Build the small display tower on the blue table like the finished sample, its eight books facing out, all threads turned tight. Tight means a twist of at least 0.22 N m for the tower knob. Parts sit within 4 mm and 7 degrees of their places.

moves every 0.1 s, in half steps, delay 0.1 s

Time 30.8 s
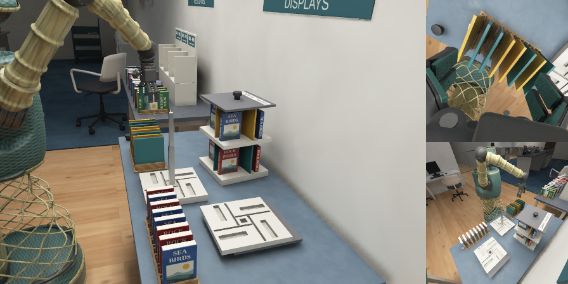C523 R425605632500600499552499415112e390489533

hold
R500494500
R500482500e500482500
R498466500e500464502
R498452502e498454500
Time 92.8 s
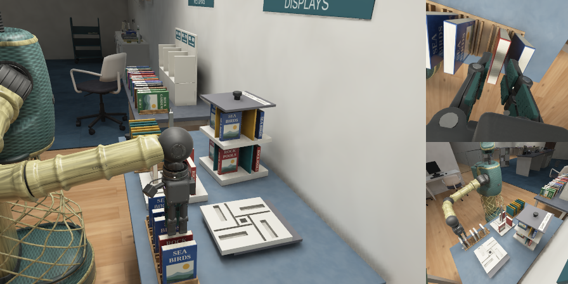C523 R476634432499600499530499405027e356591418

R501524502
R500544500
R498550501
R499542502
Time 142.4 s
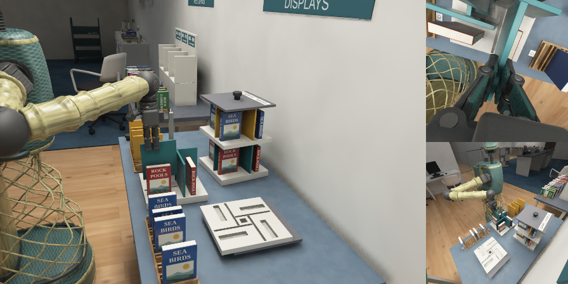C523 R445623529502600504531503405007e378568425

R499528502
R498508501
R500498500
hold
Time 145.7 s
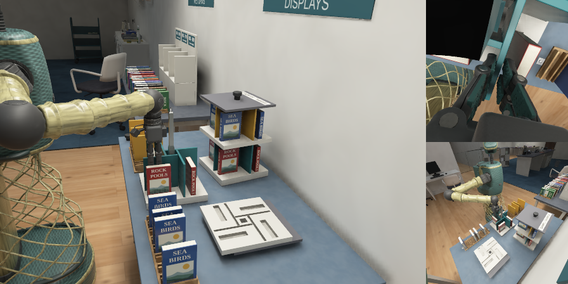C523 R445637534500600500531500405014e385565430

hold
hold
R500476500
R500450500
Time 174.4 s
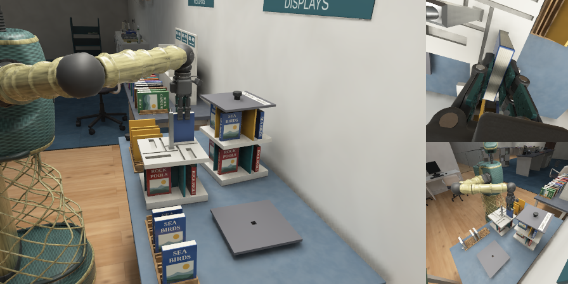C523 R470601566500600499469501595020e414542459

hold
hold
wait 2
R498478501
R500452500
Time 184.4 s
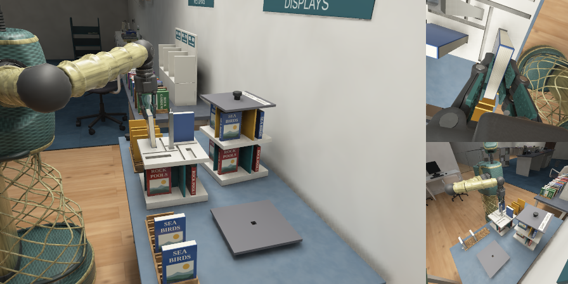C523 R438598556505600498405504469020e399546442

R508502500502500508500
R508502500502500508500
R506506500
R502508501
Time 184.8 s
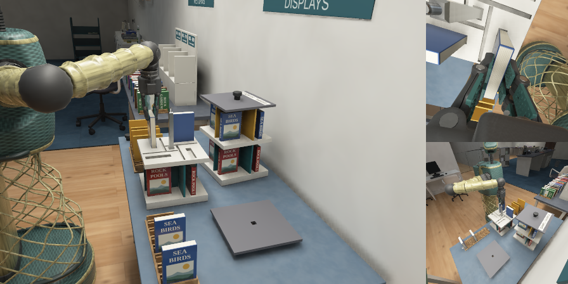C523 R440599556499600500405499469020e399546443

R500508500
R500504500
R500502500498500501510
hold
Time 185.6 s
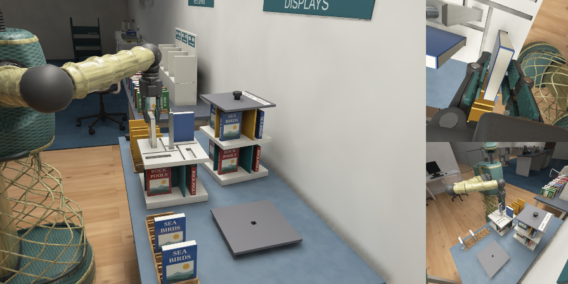C523 R441601555499600499405499469030e400547443

hold
hold
hold
hold
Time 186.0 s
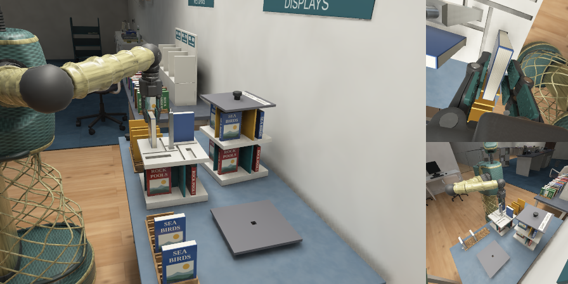C523 R441601555499600499405499469030e400547443

R500476500
R500452500e498492499
R500436492502496499500e493496496
R504436478500488500504
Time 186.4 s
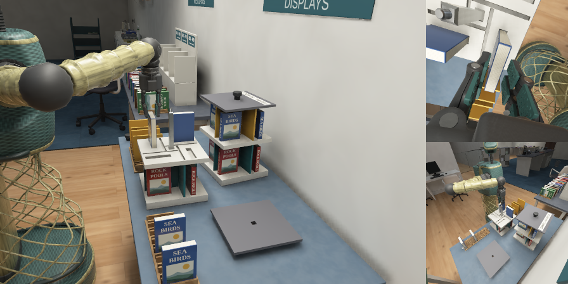C523 R441594555499600499405499469030e399546443

R514462446500476500500
R523498419500466500500
R528526399500458500500
R529538395499454498500
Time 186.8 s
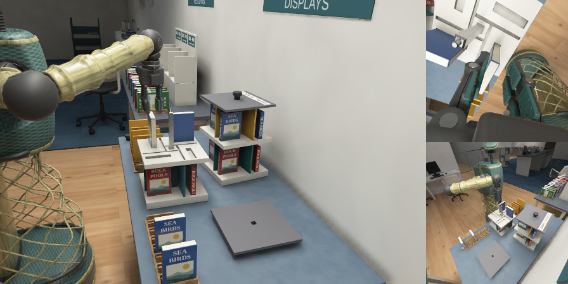C523 R444589542499600500413499450034e393550437

R530542392498452499500
R529540393498452499500
R528540391498454499500
R530542390498454499500
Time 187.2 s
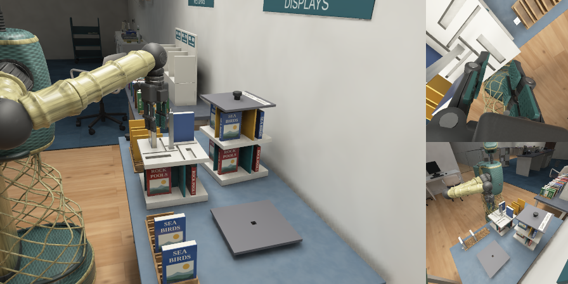C523 R451597518499600500437500423034e380564427

R530542392498452501500
R530540392498452501500
R530540392498452499500
R529540393498452499500
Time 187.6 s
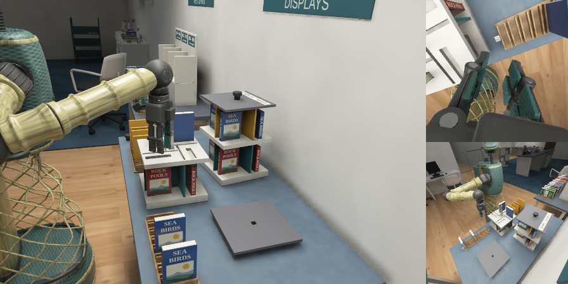C523 R458606494499600500468500405034e368575421

R528540391498454499500e461524486
R530540390498454499500e468520490
R530540392498452499500e471520491
R530542396498454499500
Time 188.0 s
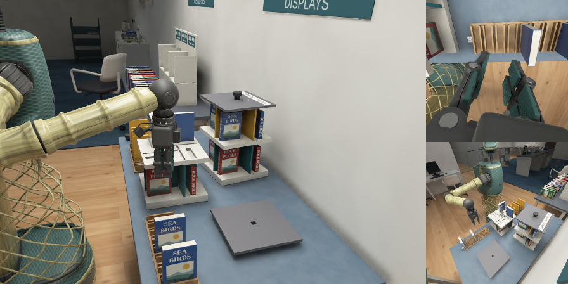C523 R464615470498600500503500400034e360581418

R524560413498460499500
R519574433498468499500
R511568464497482497500
R502552493
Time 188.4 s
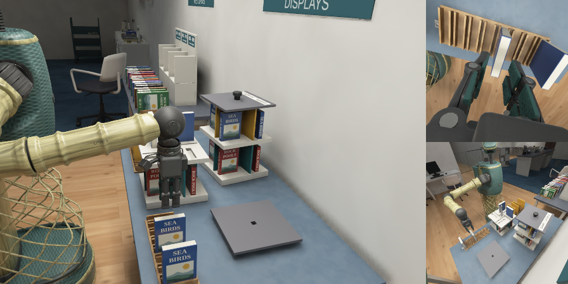C523 R470629451498600500529501404034e356584417

R496524509
R495502512498500499500
hold
hold
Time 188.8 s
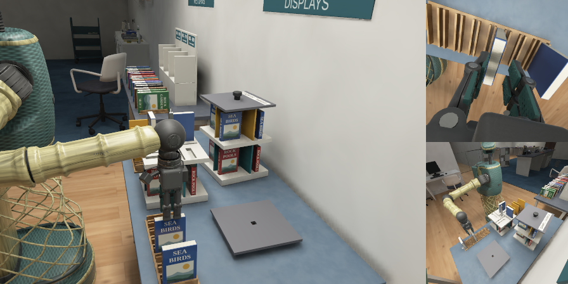C523 R470635450499600500530500405034e354585416

hold
R494496510
R496502507
R500518506
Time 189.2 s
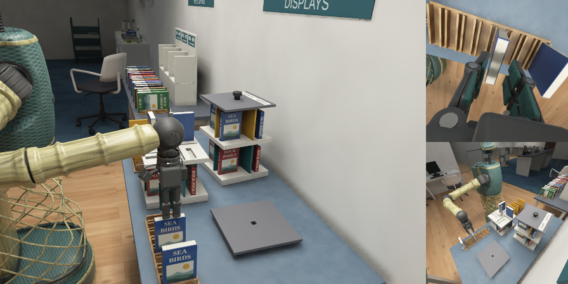C523 R470634451500600499530499405034e354585416

R501538504501500502500
R501546502
R500542500
R500526500
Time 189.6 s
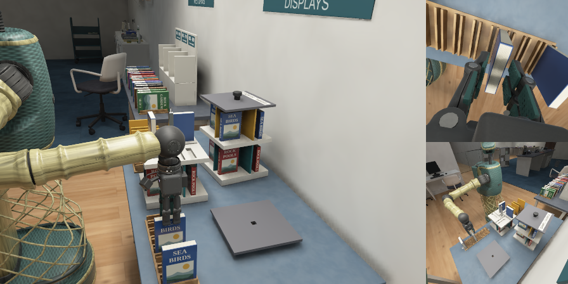C523 R470642452499600499530499405034e354585416

hold
hold
R499502502500500500466
hold
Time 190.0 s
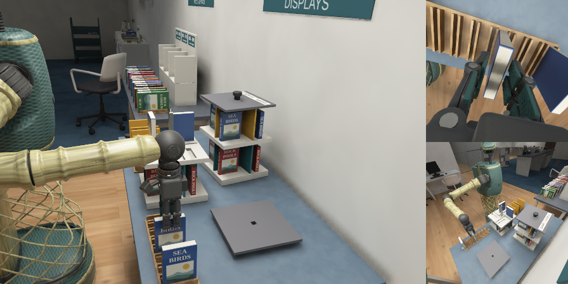C523 R470644452499600499530499405034e354585416

hold
hold
hold
hold
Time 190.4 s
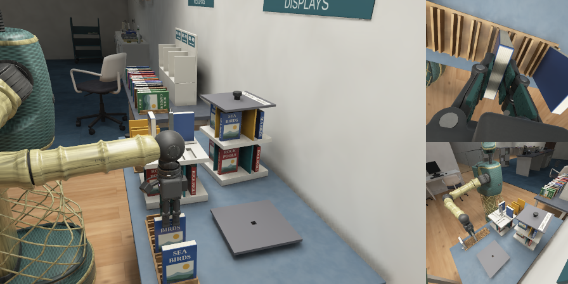C523 R469644452499600499530499405020e354585416

R501480502
R501456502
R500426508500496500500
R499404519500490500500
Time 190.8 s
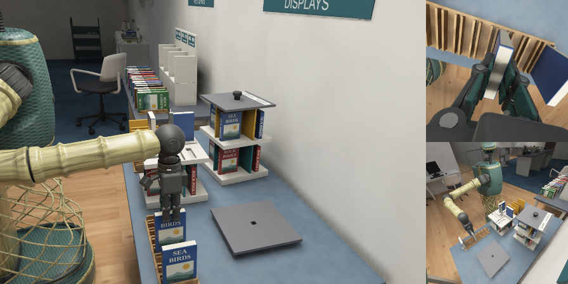C523 R470638451499600499531500405020e354585416

R503396541502480499500
R507400564502470499500
R511414586500458500500
R512430603501450502500
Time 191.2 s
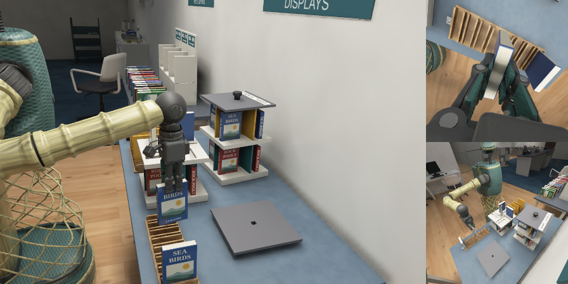C523 R471617461500600500547501412020e359581418

R512442611502446501500
R512448613504442501500
R514450612504442501500
R516452612504442501500
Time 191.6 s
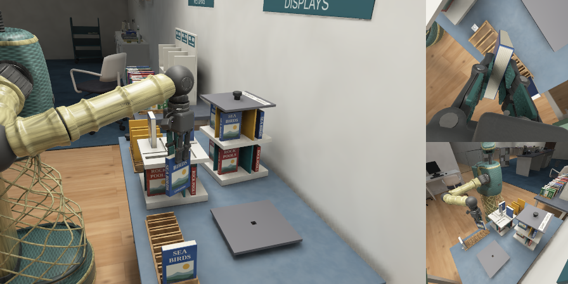C523 R474604483498600501579503439020e372571423

R516454610504442501500
R515454608502442501500
R515456608502444501500
R515456606502444501500
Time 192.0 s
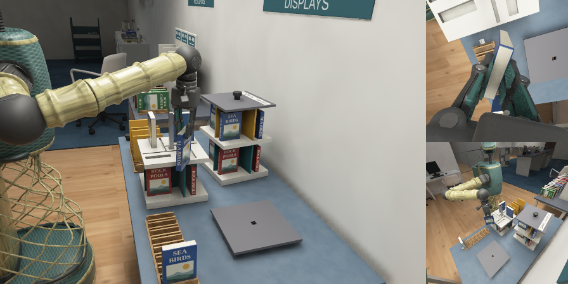C523 R477594508496600502597505478020e387558431

R516458603502444501500
R516466597503446503500e551466548
R513498577502454501500
R512530551502468501500
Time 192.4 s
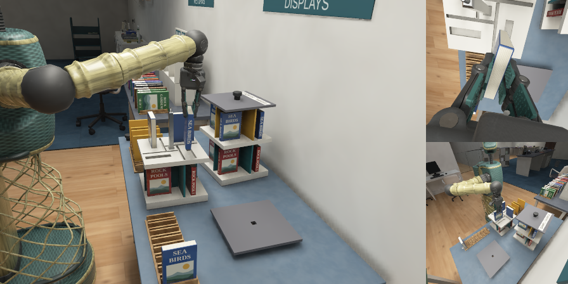C523 R480585531493600501598507519020e400546444

R509548518502482501500
R505552496
R501532498
hold
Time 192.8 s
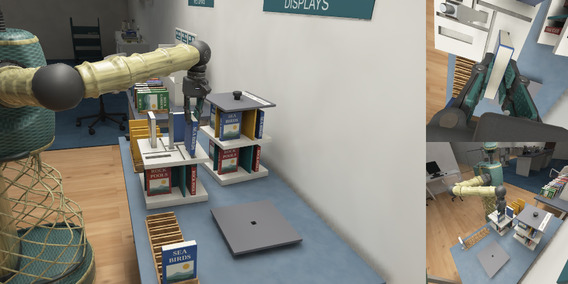C523 R481595535492600501595508531020e404546447

hold
hold
hold
hold
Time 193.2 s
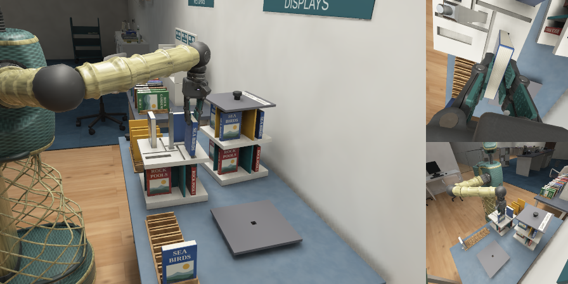C523 R481595536492600501595507531020e405546448

hold
hold
hold
hold
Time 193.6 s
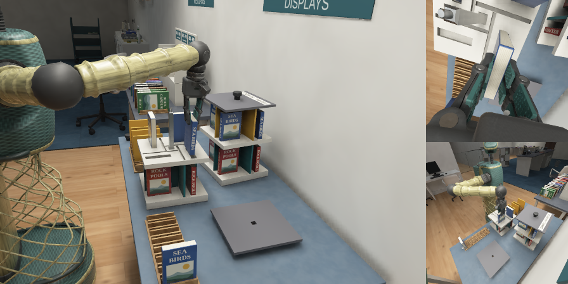C523 R481595536492600501595507531020e404546447

R498496501
R496496501
hold
hold
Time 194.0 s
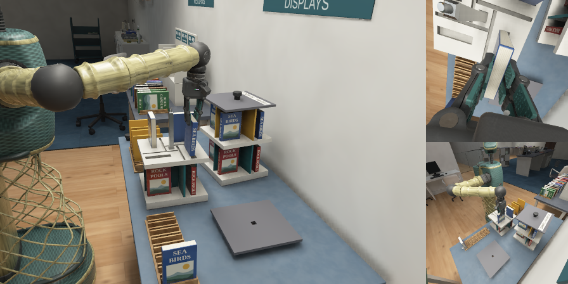C523 R481595536492600501595507531020e404546447

hold
hold
R500500500
R503502503
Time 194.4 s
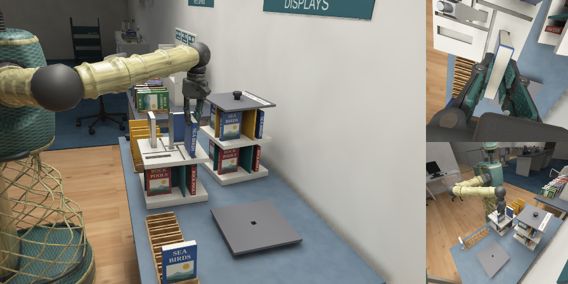C523 R481595535492600501595507531020e404547447

R503506503
R504508501
R504508499
R506504498
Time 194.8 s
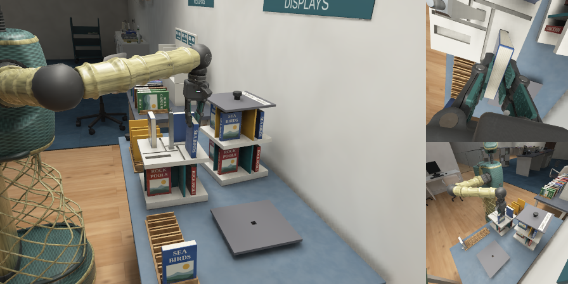C523 R482597535492600501595507531020e404547447

R508502498
R506502498499500498500
R498502499498500494500
R492500500497500490500
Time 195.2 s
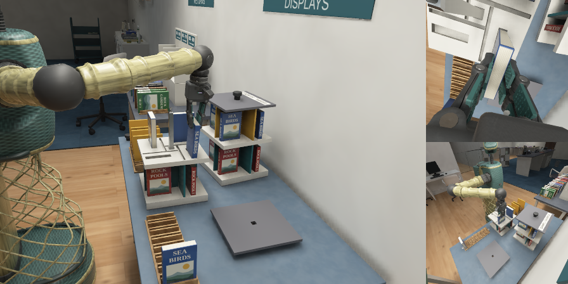C523 R483598535492600501595507531020e405547447

R490500503497500490500
R490502503498500492500
R490504503498500494500
R492506502499500496500
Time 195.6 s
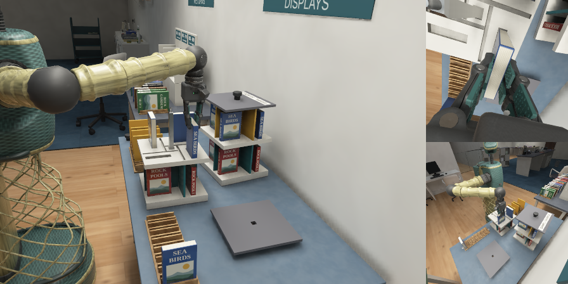C523 R482599535499600500595502531020e403548445

R494506502
R497508503
hold
R499502502500500500510
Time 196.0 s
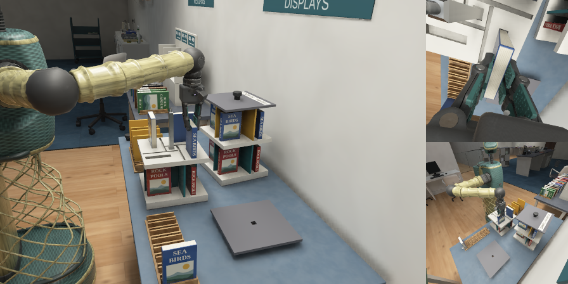C523 R481600535500600499595501531020e402549444

hold
hold
hold
hold
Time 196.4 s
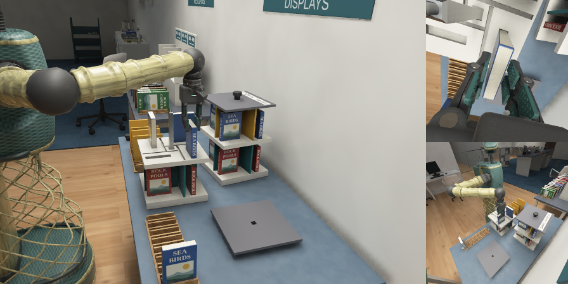C523 R481601535500600499595501531030e402549445

hold
hold
hold
R499498502
R497496505
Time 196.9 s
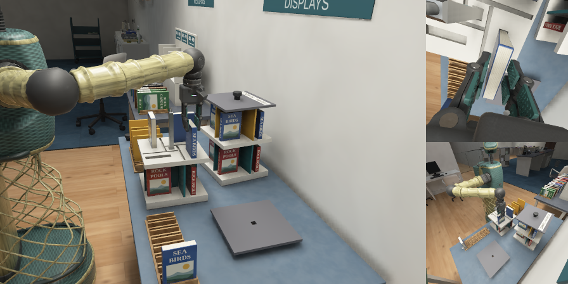C523 R481601535500600499595501531030e402549444

hold
hold
hold
R500476500
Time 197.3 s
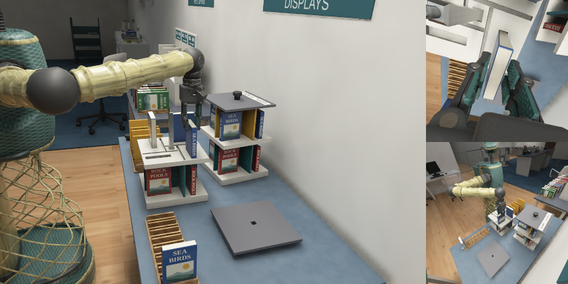C523 R480601536500600499595501531030e402548445

R499452498
R497434488500506500500e495492497
R496434470500512500504e486500487
R498466434500526500500
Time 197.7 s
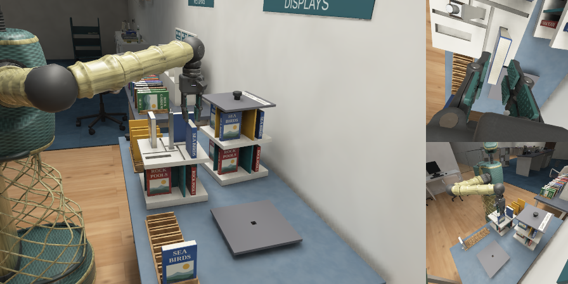C523 R480590534500600500596500528030e401547444

R498504403500538500500
R498528388498544501500
R499536384498546501500
R498538387500546500500
